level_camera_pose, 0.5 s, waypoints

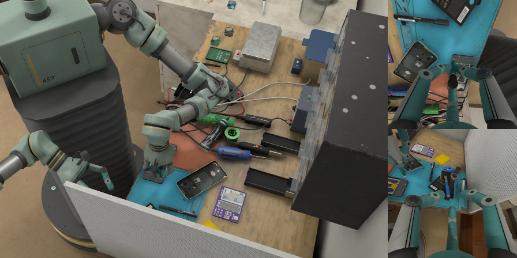R -250 1118 552, 78 50 -38, -51 15 -85, 36, tips 0 -26 146, 23 13 147, -22 12 146. L -88 1165 662, 0 100 0, -94 0 -34, 6, tips 0 14 146, 10 -5 147, -8 -3 146. Base. Camera 1259, 1 82 58, 100 -1 0
R438779388578550462449515415036t500500500i500500500m500500500 L478791416500600500406500466006t500500500i500500500m500500500 B500500500

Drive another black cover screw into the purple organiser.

Rt500501500i499500499 L478792416500600500406500466034t500467476i469523470m529523471
